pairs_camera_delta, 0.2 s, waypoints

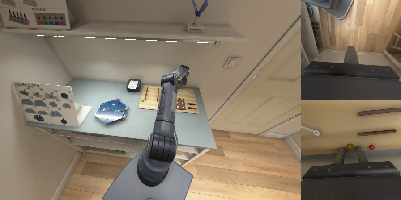R 272 -124 994, 2 53 85, -99 -8 8, 34. L -387 487 149, 0 66 75, -13 75 -65, 0. Base. Head -54 49. Camera 686, 0 -66 -75

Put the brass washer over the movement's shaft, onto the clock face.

R: position x=-1 y=+1 z=+2 grip=-34 | L: position x=+0 y=+0 z=+0 | base forward=+0 left=+0 turn_left=+0.0 | head pan=+0.1 tilt=+0.0
